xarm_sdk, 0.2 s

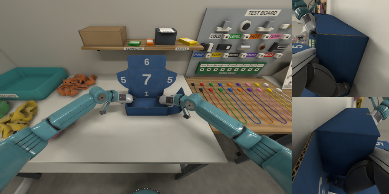R 635 -111 825, 76 3 -65, 4 100 9, 0, tips 14 42 123, 22 55 125, 4 55 124. L 627 111 825, 64 -2 -77, -1 100 -3, 6, tips 15 -38 123, 21 -58 124, 4 -59 125. Base. Head 0 44. Camera 179 0 1287, 72 0 -69, 0 -100 0
right.set_servo_cartesian([634.5, -111.0, 825.2, 172.2, 48.7, 171.7])
right.set_gripper_position(0)
right.move_thumb(13.8, 42.4, 122.7)
right.move_index(21.7, 55.2, 124.5)
right.move_middle(4.1, 54.8, 124.0)
left.set_servo_cartesian([626.8, 111.2, 825.3, -177.8, 39.9, -178.1])
left.set_gripper_position(51)
left.move_thumb(15.4, -37.8, 123.0)
left.move_index(21.1, -58.3, 124.0)
left.move_middle(3.7, -58.9, 124.6)
base.move(0.0, 0.0, 0.0)
head.move(0.0, 44.0)

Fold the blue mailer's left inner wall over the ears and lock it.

right.set_servo_cartesian([632.5, -112.1, 819.8, 172.1, 51.0, 171.8])
right.move_thumb(14.3, 41.9, 122.7)
right.move_index(21.7, 55.3, 124.5)
left.set_servo_cartesian([626.6, 111.2, 813.0, -186.1, 41.8, -184.0])
left.set_gripper_position(1)
left.move_thumb(18.2, -61.8, 112.5)
left.move_index(20.1, -45.7, 118.5)
left.move_middle(4.7, -50.8, 121.1)
base.move(0.0, 0.1, 0.0)
head.move(0.1, 44.0)
